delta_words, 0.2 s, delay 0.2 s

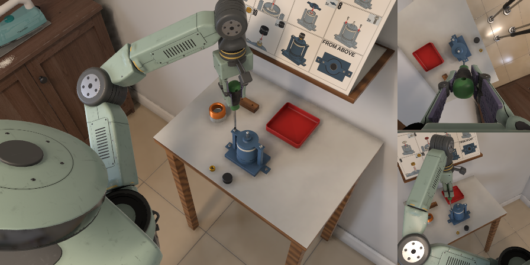R 19 784 683, 1 100 0, -94 1 -35, 31. Base. Camera 1064, -8 81 58, 100 10 0

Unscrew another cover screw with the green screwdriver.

R left 2 down 2 cw 37 close 30 B500500500
